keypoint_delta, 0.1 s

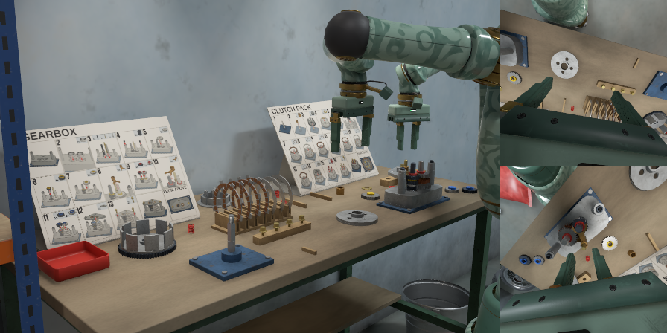R 462 297 1607, 0 100 -1, -98 0 -22, 32. L 251 248 1361, -1 100 0, -74 0 -67, 110. Base. Camera 466, 0 22 98, 100 0 0

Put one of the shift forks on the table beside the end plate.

R501510500499501500499501501 L500500500 B500500500
